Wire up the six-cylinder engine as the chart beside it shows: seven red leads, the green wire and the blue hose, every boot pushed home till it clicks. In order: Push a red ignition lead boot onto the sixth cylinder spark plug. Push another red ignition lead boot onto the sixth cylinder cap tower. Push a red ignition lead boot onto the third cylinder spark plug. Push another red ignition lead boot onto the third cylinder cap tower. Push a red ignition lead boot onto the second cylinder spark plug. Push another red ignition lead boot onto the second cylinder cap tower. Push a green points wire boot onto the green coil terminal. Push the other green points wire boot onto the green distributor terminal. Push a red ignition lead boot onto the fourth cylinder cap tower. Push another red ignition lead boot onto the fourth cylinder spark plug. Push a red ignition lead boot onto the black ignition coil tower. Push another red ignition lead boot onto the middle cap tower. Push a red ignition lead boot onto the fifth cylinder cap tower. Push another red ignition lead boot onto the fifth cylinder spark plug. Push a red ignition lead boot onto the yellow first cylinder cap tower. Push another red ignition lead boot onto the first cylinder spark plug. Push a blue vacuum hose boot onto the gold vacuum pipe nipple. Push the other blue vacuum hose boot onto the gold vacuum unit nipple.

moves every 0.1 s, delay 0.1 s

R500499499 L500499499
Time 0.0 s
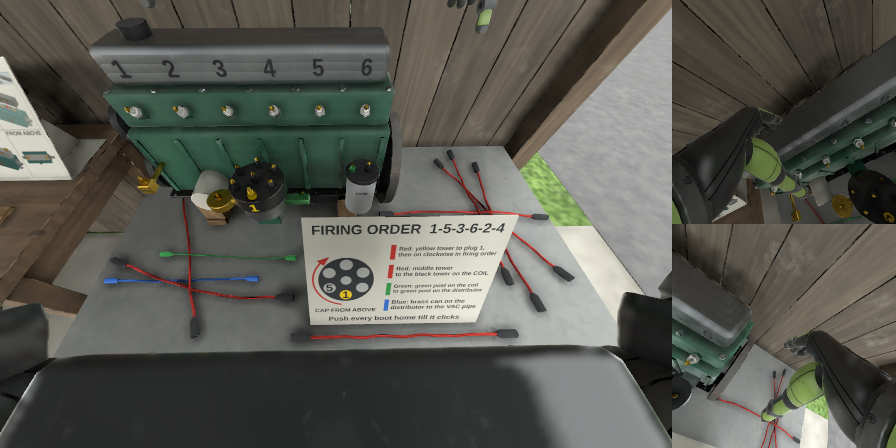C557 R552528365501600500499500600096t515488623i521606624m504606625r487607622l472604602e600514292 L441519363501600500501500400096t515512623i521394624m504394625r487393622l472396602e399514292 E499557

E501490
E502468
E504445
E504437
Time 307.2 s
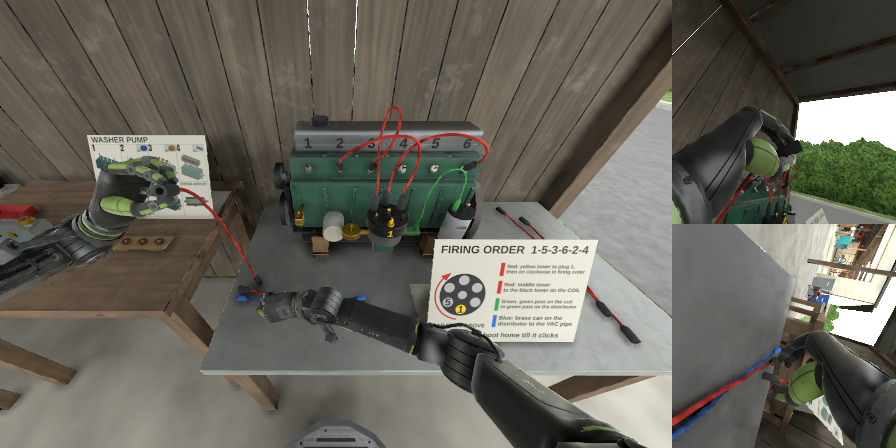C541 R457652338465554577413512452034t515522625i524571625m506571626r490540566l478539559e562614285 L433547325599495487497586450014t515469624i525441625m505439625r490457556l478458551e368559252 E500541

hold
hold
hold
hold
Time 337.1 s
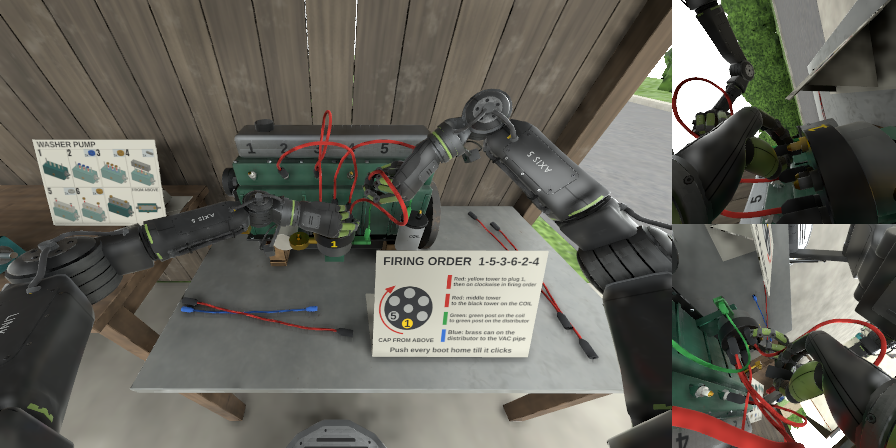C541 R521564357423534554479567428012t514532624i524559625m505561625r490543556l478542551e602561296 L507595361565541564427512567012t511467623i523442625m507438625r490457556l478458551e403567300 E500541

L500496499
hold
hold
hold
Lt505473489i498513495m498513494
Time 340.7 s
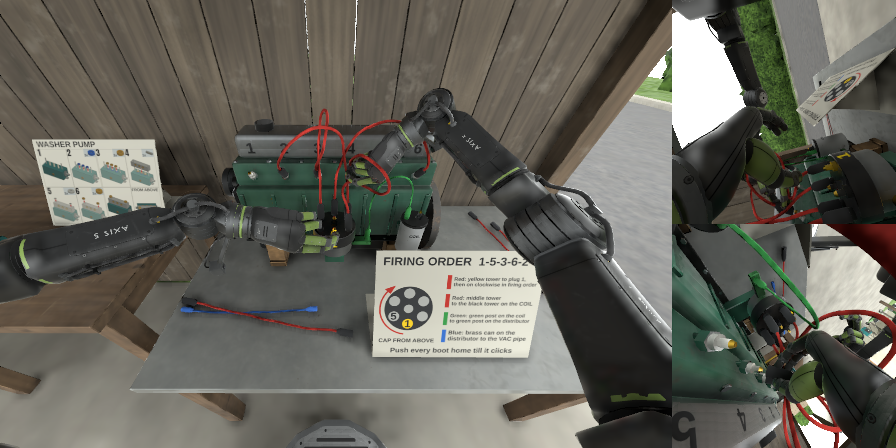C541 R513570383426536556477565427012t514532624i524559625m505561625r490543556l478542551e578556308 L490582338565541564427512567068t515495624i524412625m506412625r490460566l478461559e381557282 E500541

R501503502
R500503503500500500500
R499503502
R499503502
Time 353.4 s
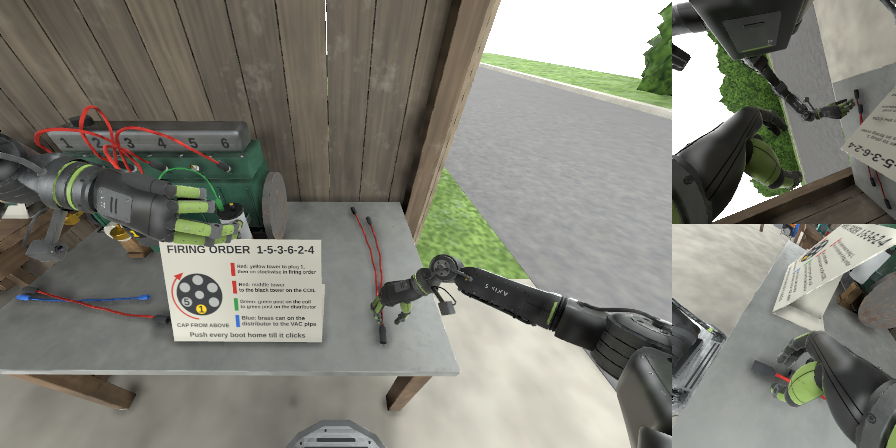C541 R538656324494598481401497517032t515523624i524570625m506571625r490540566l479539559e611587278 L452558320559550564427500568068t515495624i524412625m506412625r490460566l478461559e367550250 E500541

R492512487500497500500
R492515486500496500500
R495514490500496500500
R498511494
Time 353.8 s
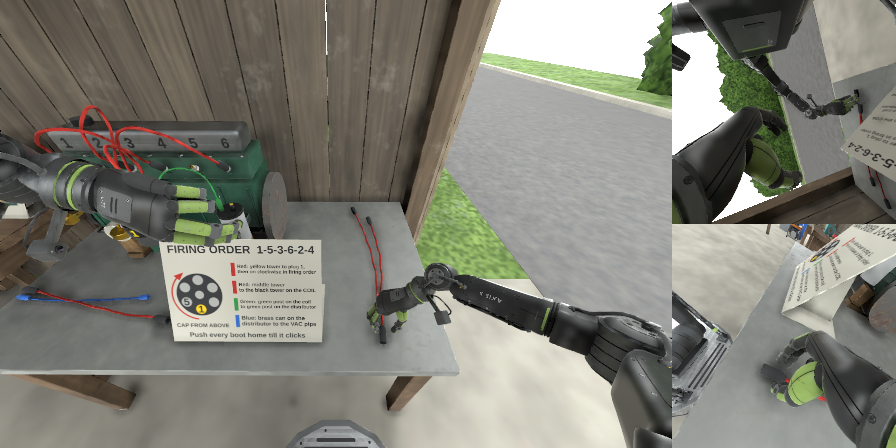C541 R536661320495598480401497512032t515523624i524570625m506571625r490540566l479539559e610590277 L452558320559550564427500568068t515495624i524412625m506412625r490460566l478461559e367550250 E500541

R499508496500499500500
R500504498
hold
hold
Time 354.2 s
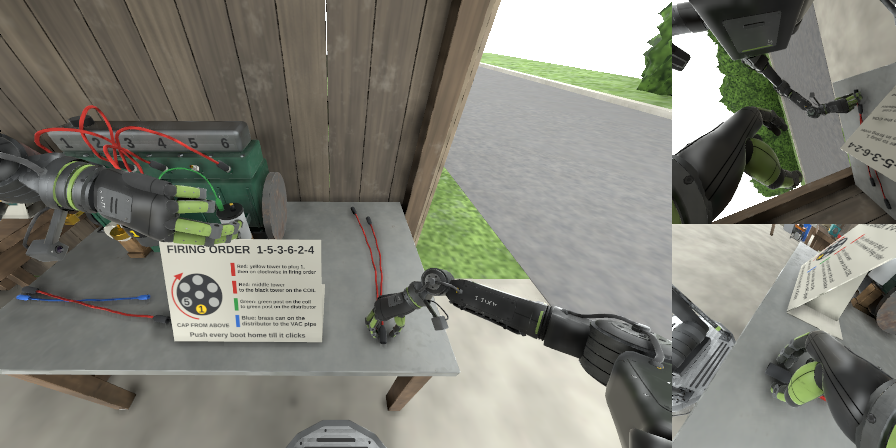C541 R535665318495598480401497510032t515523624i524570625m506571625r490540566l479539559e608592277 L452558320559550564427500568068t515495624i524412625m506412625r490460566l478461559e367550250 E500541

R501499499
hold
hold
R501499500
hold
R501499499
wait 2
R500500499
R500501500
R500502500
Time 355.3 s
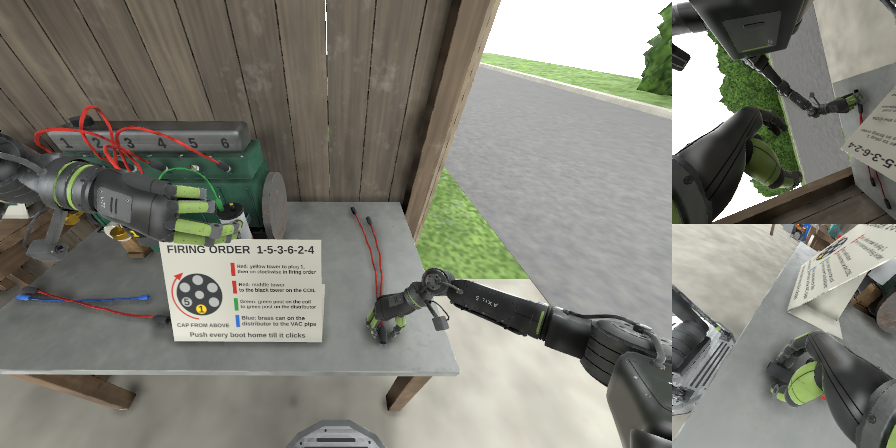C541 R535665318495598480401497511032t515523624i524570625m506571625r490540566l479539559e608592277 L452558320559550564427500568068t515495624i524412625m506412625r490460566l478461559e367550250 E500541

R501502499
R501502499
R501503499
R501499499
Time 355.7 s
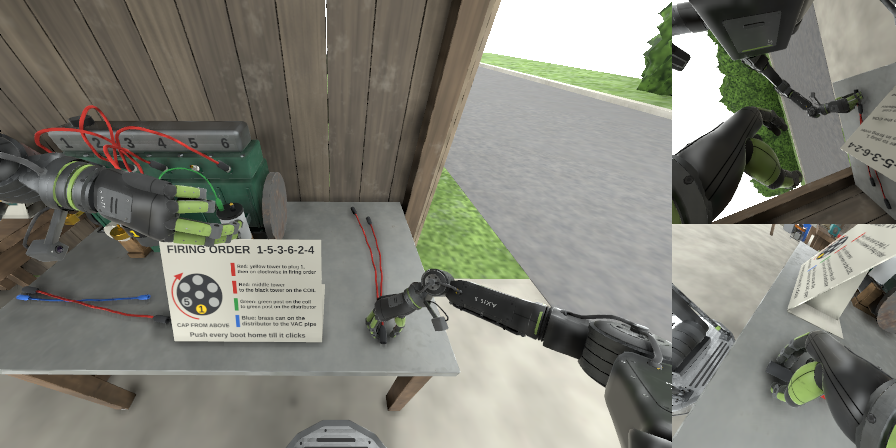C541 R535666318495598480401497510032t515523624i524570625m506571625r490540566l479539559e608592277 L452558320559550564427500568068t515495624i524412625m506412625r490460566l478461559e367550250 E500541

Rm500500501
hold
hold
hold
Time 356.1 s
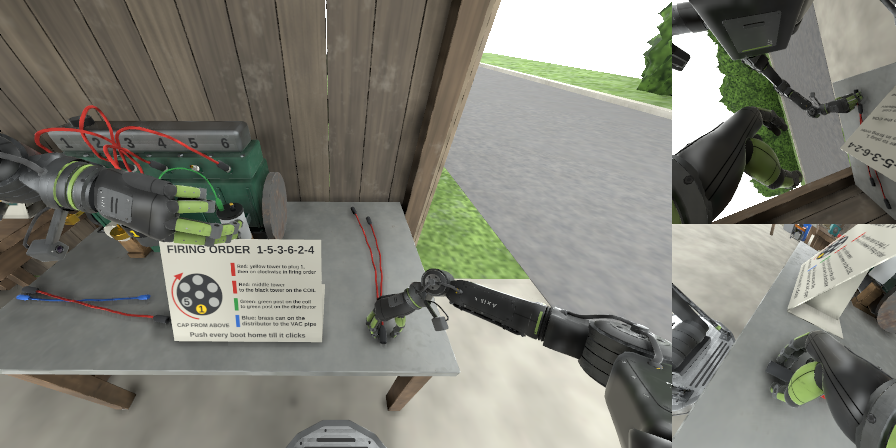C541 R535665319495598480401497510032t515523624i524570625m506570625r490540566l479539559e608592277 L452558320559550564427500568068t515495624i524412625m506412625r490460566l478461559e367550250 E500541

hold
Rt500505500i500496500m500495500
hold
Rt500505500i500495500m500494500
Rt500504500i500495500m500495500
Rt499504500i500495500m500495500
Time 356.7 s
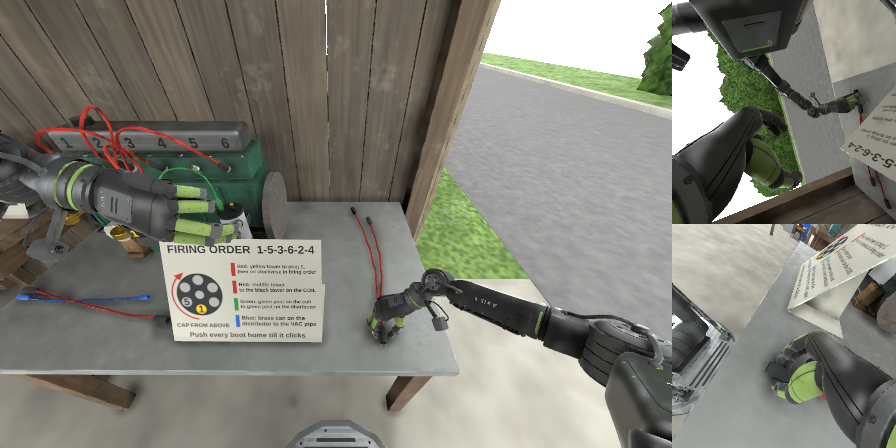C541 R535665319495598480401497510022t516528624i524565625m506565625r490540566l479539559e608592277 L452558321559550564427500568068t515495624i524412625m506412625r490460566l478461559e367550250 E500541

Rt499504500i500495500m500495500
Rt500499500i500495500m500495500
Rt500504499i500499499m500498499
Rt501512496i499497498m500496497r500500498l500501498
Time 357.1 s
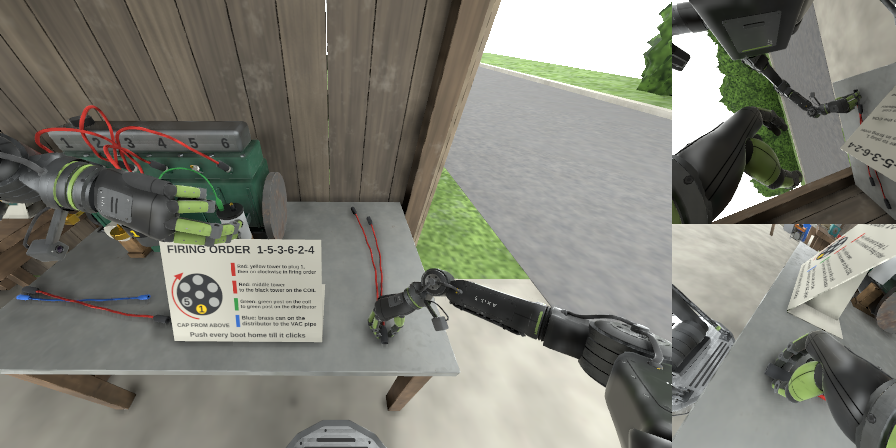C541 R535665319495598480401497510017t515529625i524560626m507561626r490540566l479539559e608592277 L452558321559550564427500568068t515495624i524412625m506412625r490460566l478461559e367550250 E500541

Rt502520494i499494498m499494497r500500497l500500497
R500500499t502519494i499492498m499492497r500500497l501500497
Rr500500497l501501497
Ri498491497r500500497l501501498
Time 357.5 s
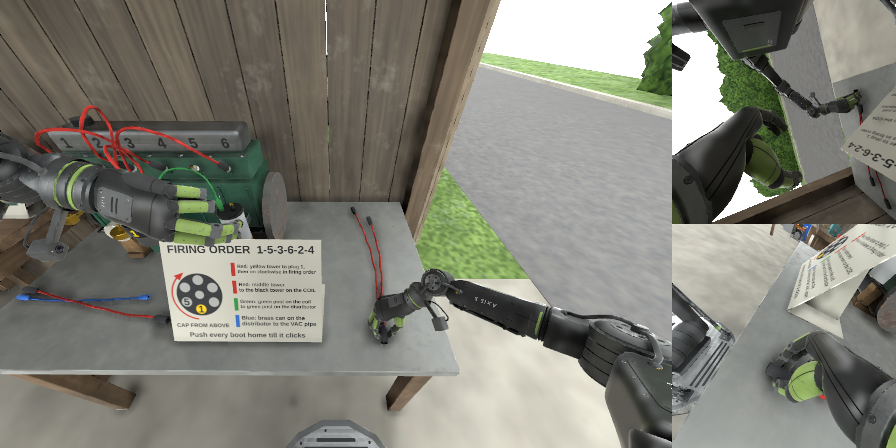C541 R535665318495598480401497510014t515532624i524561625m506562625r490540563l479539556e608592277 L452558320559550564427500568068t515495624i524412625m506412625r490460566l478461559e367550250 E500541

Rr500500497l500500498
Rr500500497l500500498
hold
Rr500501497l500501498
hold
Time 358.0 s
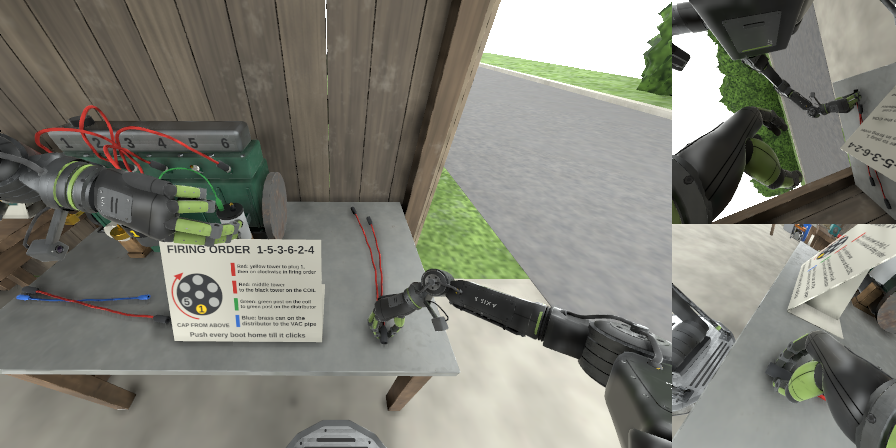C541 R535665318495598480401497510014t515532624i523561625m506561625r490540559l479540553e608592277 L452558321559550564427500568068t515495624i524412625m506412625r490460566l478461559e367550250 E500541

hold
R502486500498500504500t501519494i499491497m500492497r499501499l500501499 L504502499t500489500i500511500m500511500
R504472500496500509500t501520493m500491496 L509506500500500501500t500488500i500513500m500512500
R507460500494501514500i499490496r500501499 L519513501498499505500t500489500i500512500m500512500
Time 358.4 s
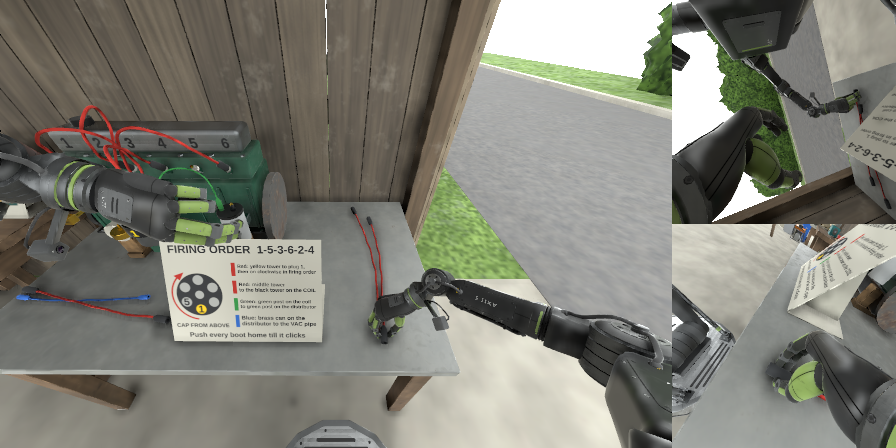C541 R536664318493597479401495511014t515532624i523561625m506561625r490541557l479541552e609592277 L453558321559550564427500568063t515492624i524414625m506414626r490460566l478461559e367550251 E500541

R509454498492502517500r500502499 L528520502497497509500t500491500i500505500m500505500
R512451498492503518500 L534526503496497510500t500498500i500505500m500505500
R513451497493504517500 L537530504496497510500t500498500
R514449496493505517500 L538533504496497509500i500501500m500502500
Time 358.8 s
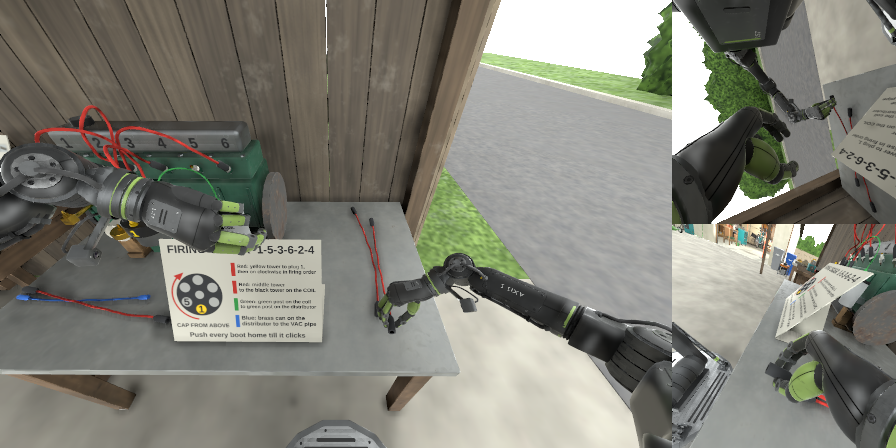C541 R538645318471591470404474515014t515532624i524561625m507561625r490543556l478541551e614588272 L463567322551559563425495566039t515480624i524426625m506426625r490460566l478461559e369549260 E500541

R514449494494505518500 L538534503497498507500t500491498i500504499m500504498r500500499l501500499
R515449493494505518500 L538536503497499505500t500497500i500502500m500502500r500499500l501500500e521495538
R516448493494506518500 L539537504498499503500t500492498i499505499m500505499r500499498l500500499e524496538
R516448493495506518500 L538537504498499502500t500503501i500498501m500498501r500500501l500500501
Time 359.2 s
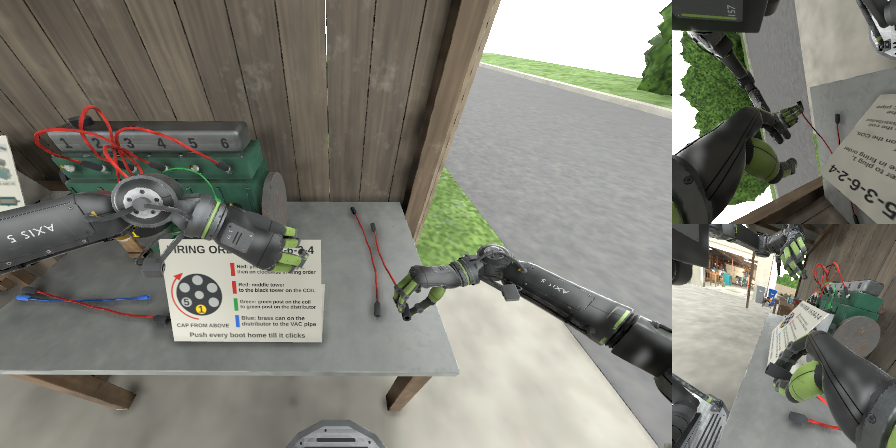C541 R543623316447578466415453525014t515532624i524561625m507561625r490543556l478542551e621583264 L479583324542567561424490564030t515475624i524431625m506430624r490460565l479461559e377547276 E500541

R515448492496506518500 L537538504498500501500
R515448491496506518500 L536537504
R515449490496507518500 L534537504499501499500i500499500
R515449490496507518500t503520493i498491497 L533537504499501498500
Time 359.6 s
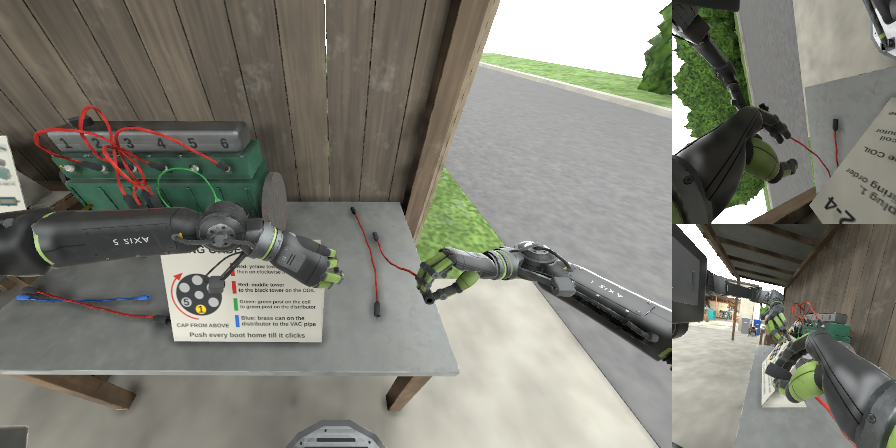C541 R549600313426559468433435535014t515532624i524561625m507561625r490543556l478542551e627577254 L495599326540570559424490564034t515477624i524429626m506429625r490460566l479461560e390548292 E500541

R515449490497507518500 L532537505499501497500
R515450490498507518500 L531536505500501497500
R514452491498507518500 L530535505500502496500
R513454491498507518500 L528534505500502495500
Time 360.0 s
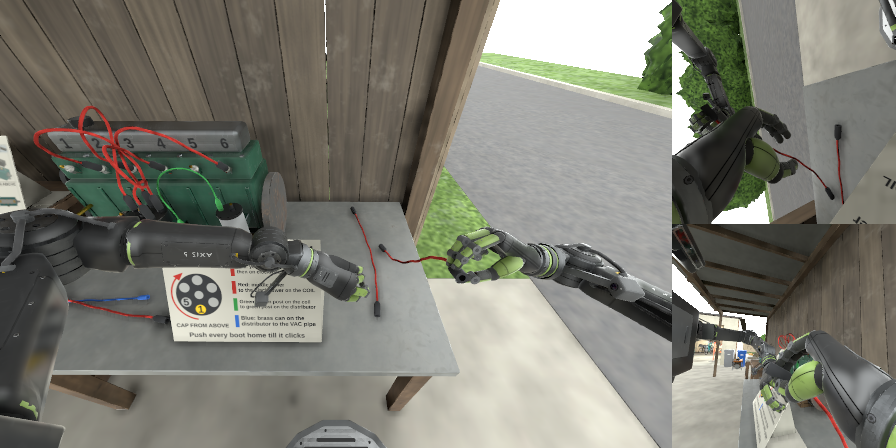C541 R555578309410536475456422544014t516532624i523561625m507561625r490543556l478542551e631567244 L510615328543569557425493566034t515478625i524429626m506429625r490460566l479461560e403556302 E500541

R512456491498506518500 L526533506501502495500
R511460491499506518500 L523530507501502495500
R509464492499507517500 L521528507501502495500
R507470494499505513500 L518524508501501496500
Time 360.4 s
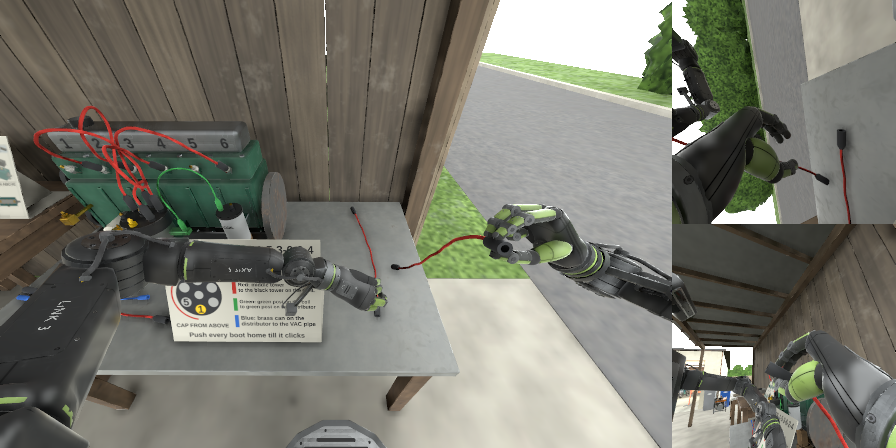C541 R560558306402511484483414549014t516532624i523561625m507561625r490543556l478542551e633556237 L522630331550566556427498568034t515478625i524429626m506429625r490460566l479461560e413571305 E500541

R506476499500503508500 L514520508
R506486512500501504500 L508512505
R505495525
R504499530
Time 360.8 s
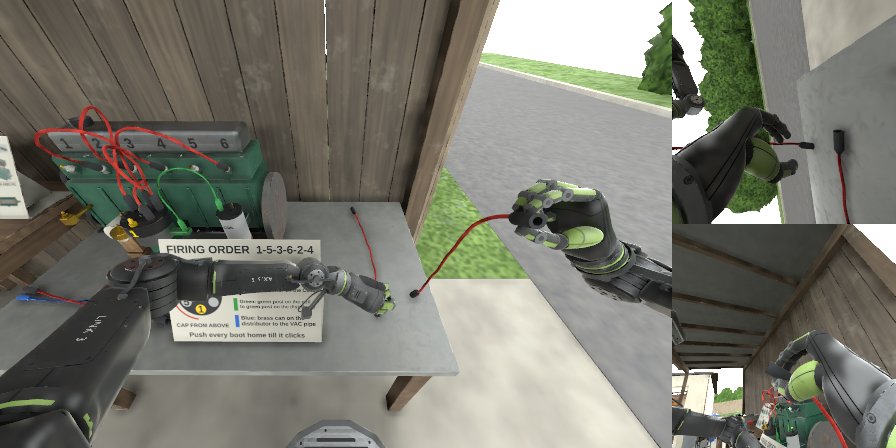C541 R564548307401498490497413550014t516532624i523561625m507561625r490543556l478542551e633553235 L529639334553564555428500569034t515478625i524429626m506429625r490460566l479461560e420582305 E500541

R503499528
R502498522 L499499499
R502498516
R501499508
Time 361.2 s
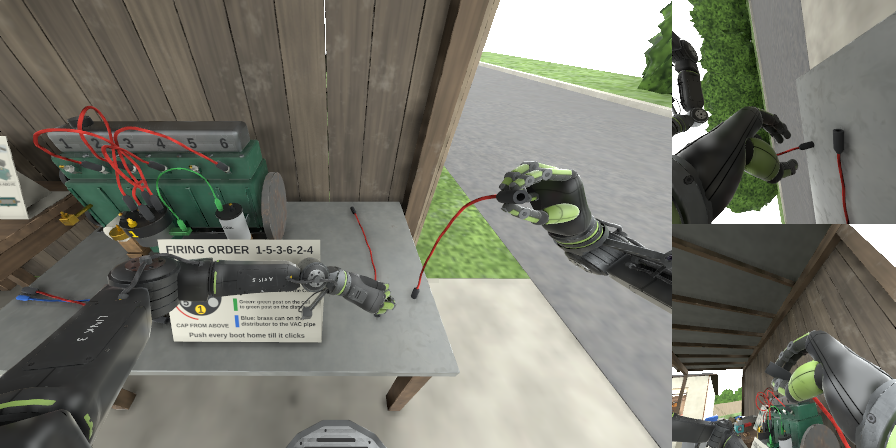C541 R566548319401497489497413550014t516532624i523561625m507561625r490543556l478542551e631566244 L529639334553564556427500569034t515478625i524429626m506429625r490460566l479461560e419582304 E500541

R499499502t500520493
hold
hold
hold
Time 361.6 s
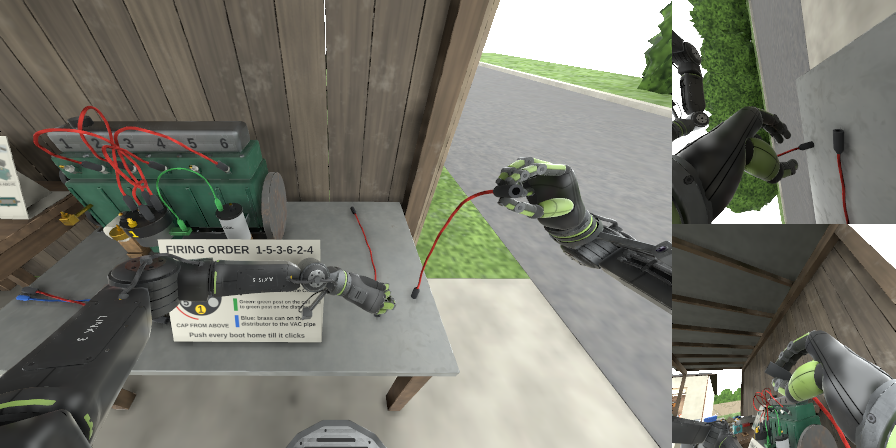C541 R566548322401497490497413550014t516532624i523561625m507561625r490543556l478542551e630568246 L529639334553564556427500569034t515478625i524429626m506429625r490460566l479461560e420582304 E500541

hold
R498499498
R497499498
hold
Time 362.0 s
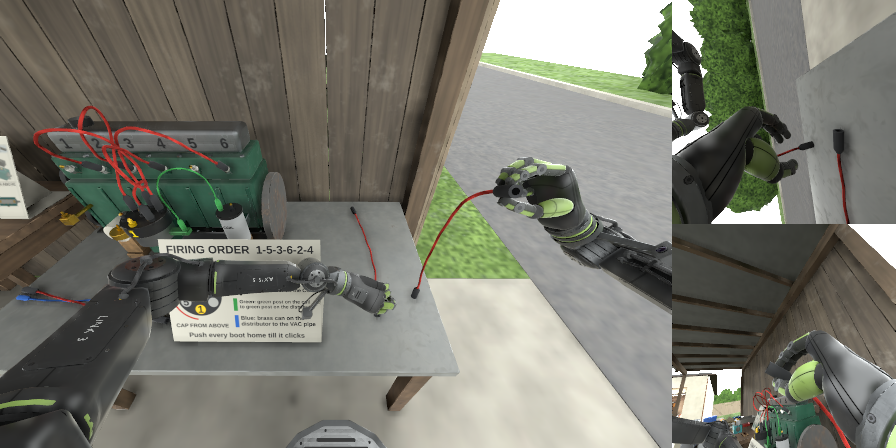C541 R566548322401497490497414550014t515532624i523561625m507561625r490543556l478542551e630568246 L529639334553564556427500569034t515478625i524429626m506429625r490460566l479461560e420582304 E500541

R499498498501500500500
hold
R499499499
hold
hold
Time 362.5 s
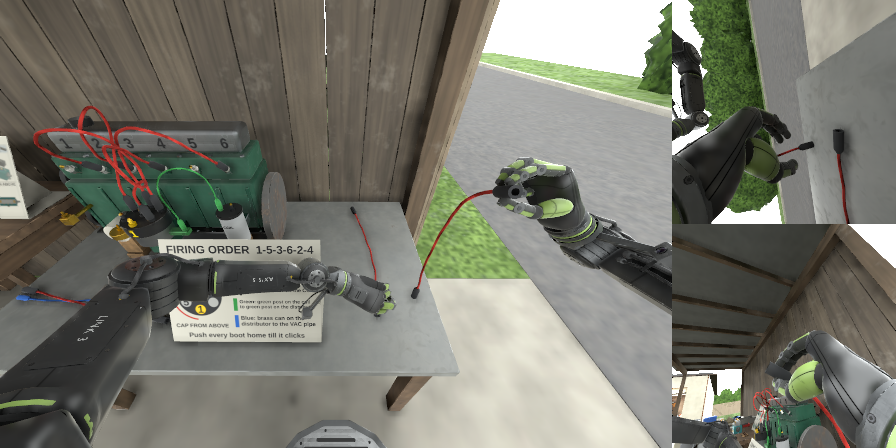C541 R566548322401497490497413550014t515532624i523561625m507561625r490543556l478542551e630568246 L529639334553564556427500569034t515478625i524429626m506429625r490460566l479461560e420582304 E500541

hold
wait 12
L501500498502499496500
L505501497504497493500
L514504494505495490500
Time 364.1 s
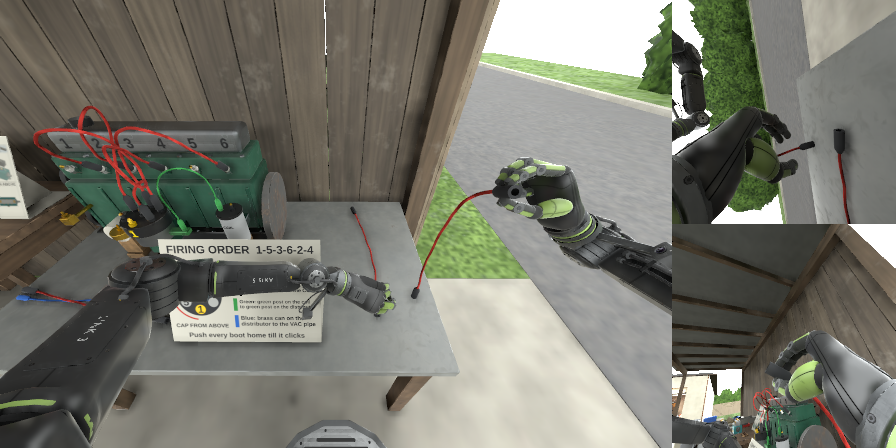C541 R566548322401497490497413550014t515532624i523561625m507561625r490543556l478542551e630568246 L529639334554562557427501568034t515478625i524429626m506429625r490460566l479461560e419584304 E500541

L523506493507494488500
L532512495507494489500
L538516499505493491500
L539520504503493495500
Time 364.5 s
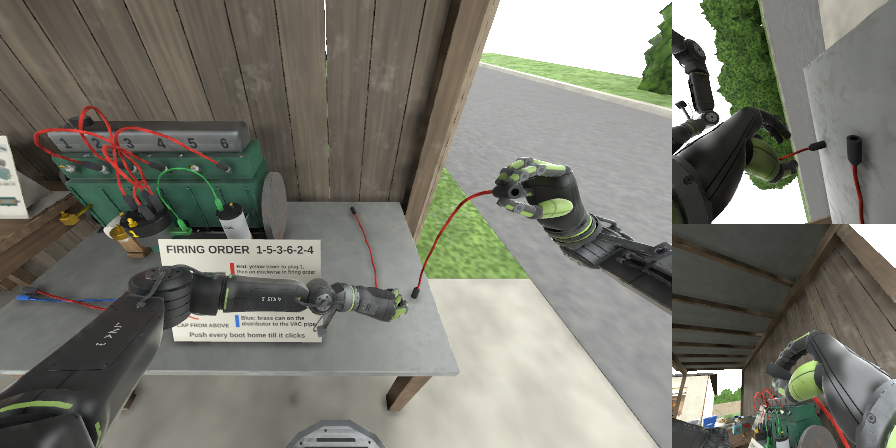C541 R566548322401497490497413549014t515532624i523561625m507561625r490543556l478542551e631568246 L539642333557549566422507563034t515478625i524429626m506429625r490460566l479461560e426589303 E500541

L535522511502493500500
L530524516500494505500
L525523520499494508500
L518520520498495509500
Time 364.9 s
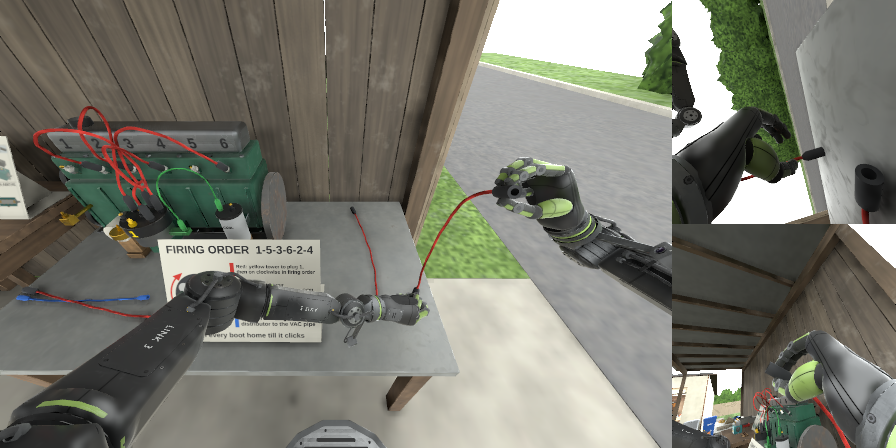C541 R566548322401497490497413550014t515532624i523561625m507561625r490543556l478542551e630568246 L554652337551546572417506555034t515478625i524429626m506429625r490460566l479461560e445593303 E500541

L513514517497497509500
L509509515498499506500
L508506513
L505507511e512527479
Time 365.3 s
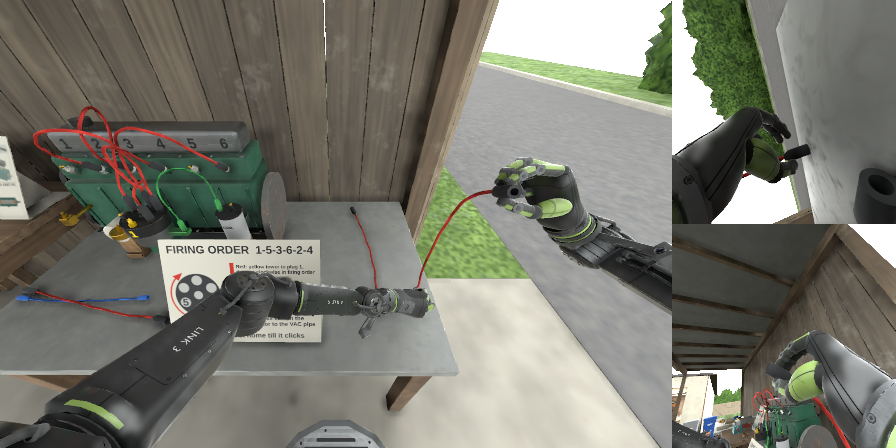C541 R565548322401497490497413549014t515532624i523561625m507561625r490543556l478542551e630568246 L561659345542554573414498551034t515478625i524429626m506429625r490460566l479461560e459593301 E500541

L502506508e513517484
L502503506e511511488
L501502503e509507492
L500501501e505503496
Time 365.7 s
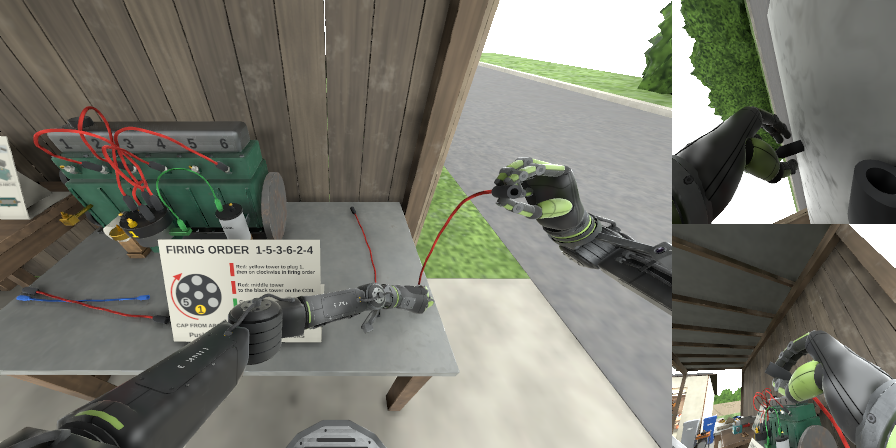C541 R565548322401497490497413549014t515532624i523561625m507561625r490543556l478542551e630568246 L563662349542554573414498551034t515478625i524429626m506429625r490460566l479461560e463602294 E500541

Le503501498
L499498499500499500500
hold
Rt500520492i499491497m499492497
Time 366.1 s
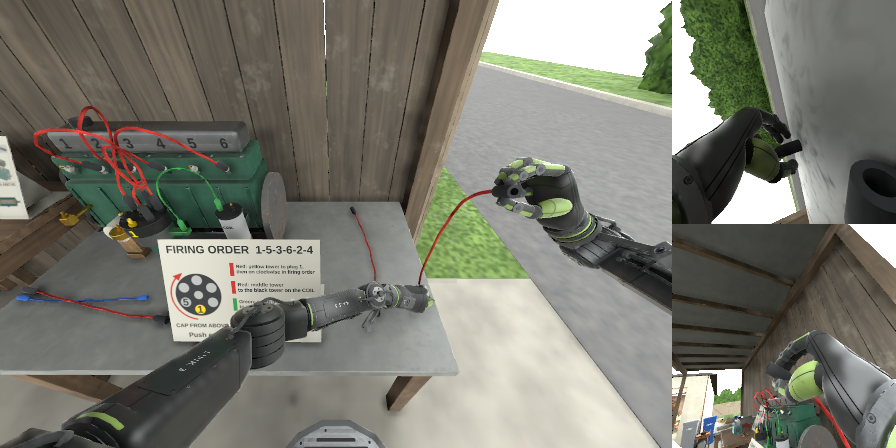C541 R565548322401497490497413550014t515532624i523561625m507561625r490543556l478542551e630568246 L563663349542554573414498551034t515478625i524429626m506429625r490460566l479461560e464603293 E500541

Lt500498500i500502500m500501500
Lt500494500i500506500m500505500
hold
Rt500514496i500494498m500494498 Lt500495500i500506500m500505500
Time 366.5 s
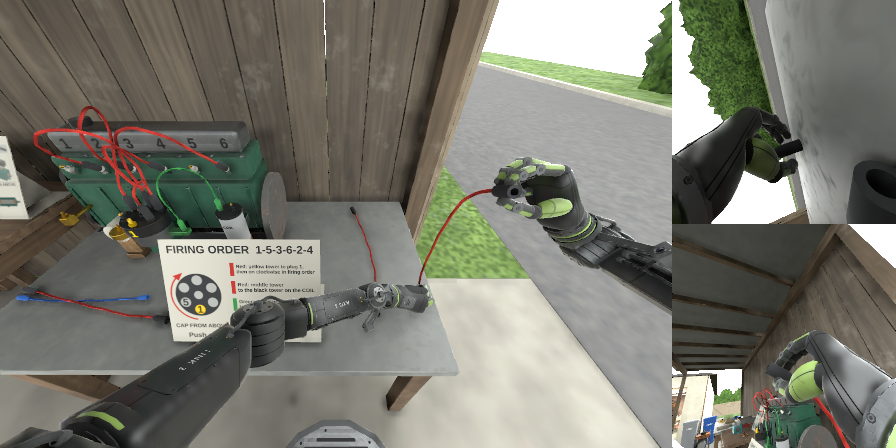C541 R565548322401497490497413549014t515532624i523561625m506561625r490543556l478542551e630568246 L563663349541554573414498550030t515476625i524431626m506430625r490460566l479461560e464603294 E500541

Lt500495500i500506500m500505500
L499499499t500496500i500506500m500505500
Ri499495499 Lt500496500i500506500m500505500
Lt500500499i500501500m500505500
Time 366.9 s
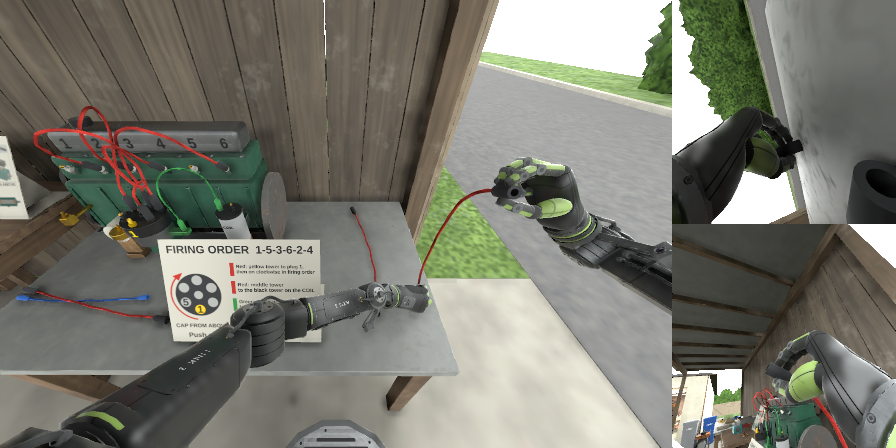C541 R565548322401497490497413550015t514532624i524561625m507562625r490543556l478542551e630568246 L563663349541554573414498550018t515470625i524438626m506437625r490460566l479461560e464603294 E500541

Li500500499m500503499
Lt500493499i499505499r500500499l500500499
Lt500492499m500500499r500500497l500500498
Ll501500497
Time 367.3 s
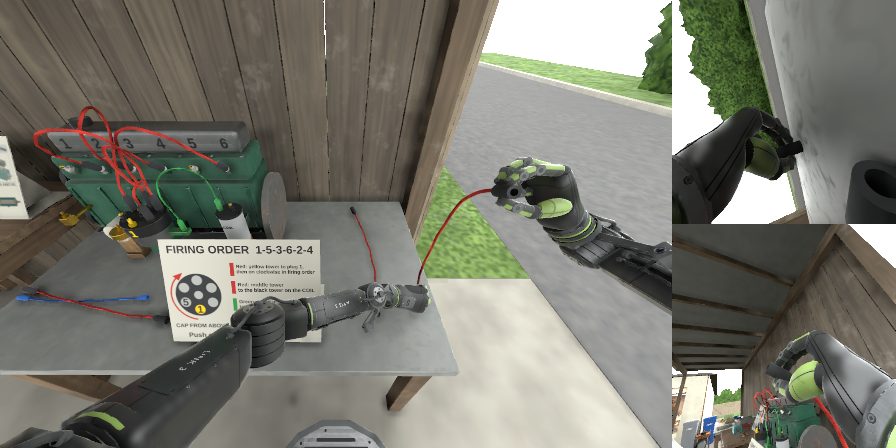C541 R565548322401497490497413550015t514532624i524561625m507562626r490543556l478542551e630568246 L563663349541554573414498550016t515471624i524439626m506440625r490460566l479461560e464603293 E500541

Lm500502499r500500497
Li500504498l500499498
Rt501514496i499493498m499493497 Lt502494498r500499498
hold
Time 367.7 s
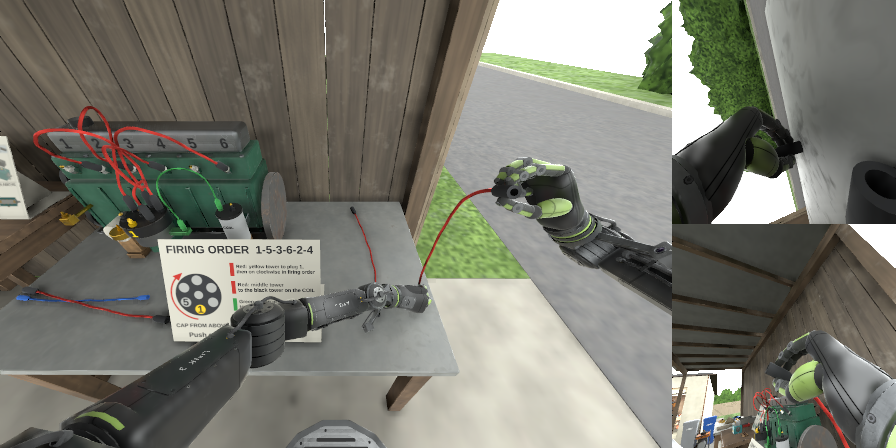C541 R565548322401497490497413550015t514532624i524561625m507562626r490543556l478542551e630568246 L563663349541554573414498550016t514470625i524440626m506439625r490460563l479461557e464603294 E500541

hold
hold
hold
hold
hold
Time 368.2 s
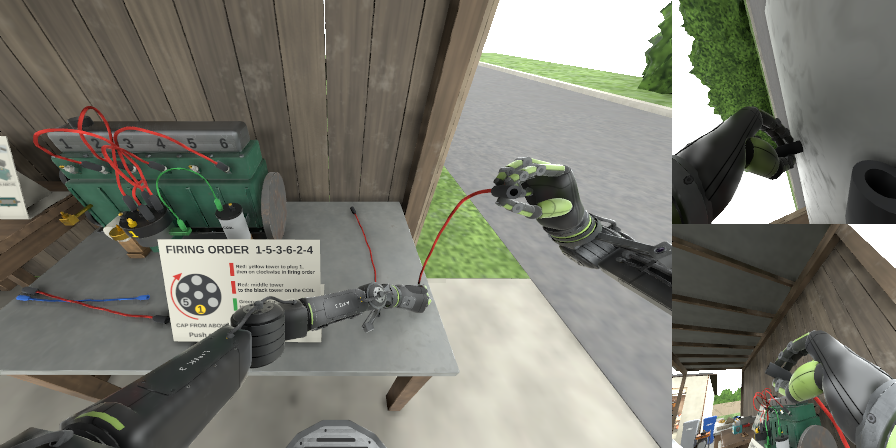C541 R565548322401497490497413550015t514532624i524561625m506562625r490543556l478542551e630568246 L563663349541554573414498550015t515470624i524440626m507439625r490459561l479460556e464603293 E500541

hold
hold
hold
hold
Rt502514496m500494498
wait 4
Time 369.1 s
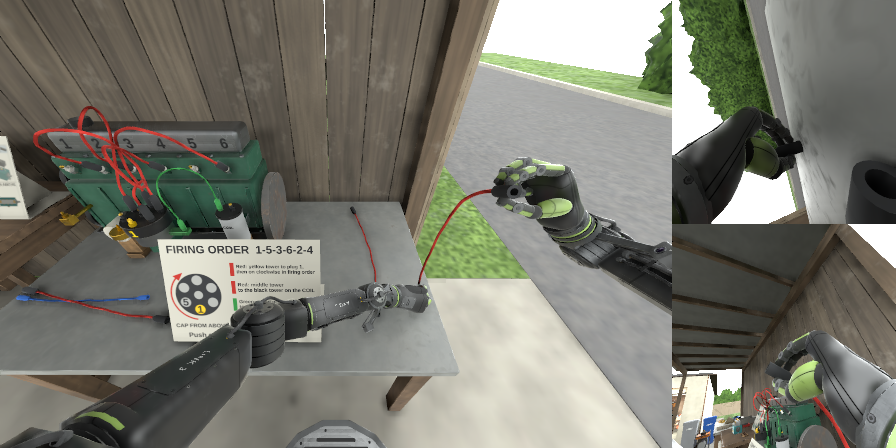C541 R565548322401497490497413550015t515532624i524561625m506562625r490543556l478542551e630568246 L563663349541554573414498550015t515470624i524440626m507439625r490459561l479460556e464603293 E500541

hold
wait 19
L499498499
R498500499t502518494i498491497m500492497 L498496499500500499500t503487497i498508498m499505498l500500499
R498501499503500499500t502519493i498490496m500491496 L496489498500500496500t504478493i497513496m499509496r500500498
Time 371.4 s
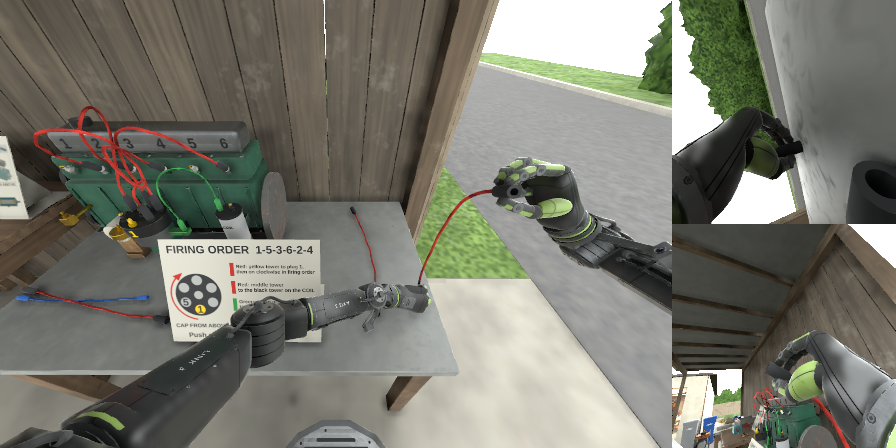C541 R565548322401497490497413549015t515532624i524561625m506562625r490543556l478542551e630568246 L563663349541554573414498550015t515470624i524440626m507439625r490459561l479460556e464603294 E500541

R497502499507501497500t502521493i498489496m499490496 L493481497500500492500t504469488i496517493m499513494l500499498
R495508500512501495500 L486472496500500489500i497518493r500500497l501499498
R493515500515501494500e496508511 L480465495500500488500l501499498
R492520501517502493500e495510512 L475459495500499488500r499499498l500499498
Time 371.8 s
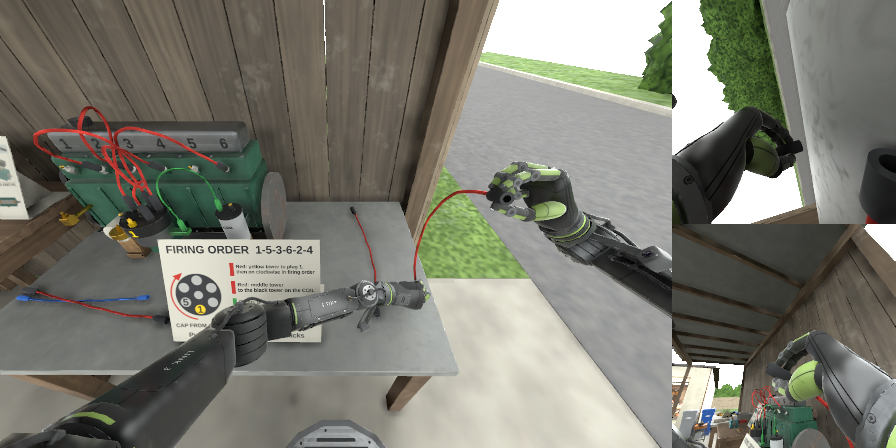C541 R564551322401504491493408538014t515532624i524561625m506561625r490543556l478542551e629570248 L559654348548549573414509550013t516468624i524440626m506440625r490459559l479459553e455605294 E500541

R492523502518502492500 L473456493500499489500r499499498
R491526502517502492500 L471456492501500490500
R490527503517502492500 L468455492501500490500
R489527503517502493500 L467456493500500491500r500499499l500500499
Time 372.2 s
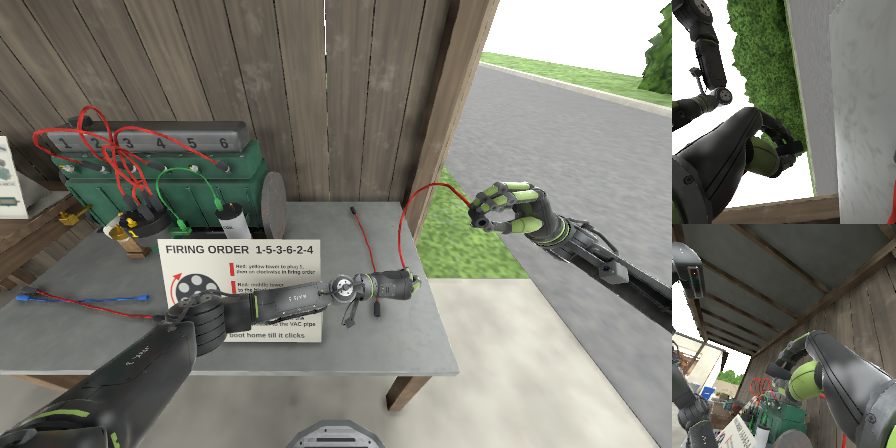C541 R561563324402517497483402514014t515532624i524561625m506561625r490543556l478542551e627575253 L548635346554541574416522549013t516468624i525441626m506440625r490458557l478458552e436602297 E500541

R489527504517502493500 L466456493500500492500
R489527505517502492500 L466456493501500493500
R488525505517502492500 L466458493501500494500
R488525506517502492500 L465458493501500495500
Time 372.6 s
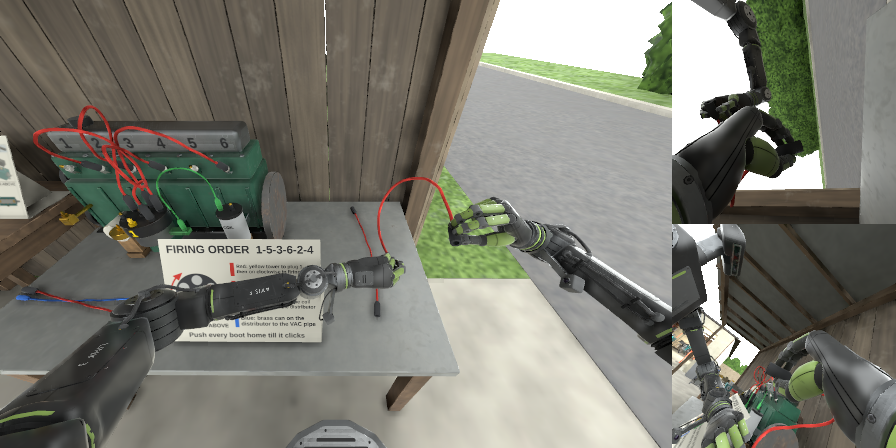C541 R557575326404528505472405489014t515532624i524561625m506561625r490543556l478542551e624581258 L534616343558534574419531549013t516468624i525441626m506440625r490457556l478458551e418596296 E500541

R488523506517502492500 L464458493501500495500
R487521507517501492500 L464460494
R487519507517501493500 L465463494500501498500
R487517508518502493500 L465464495501501498500
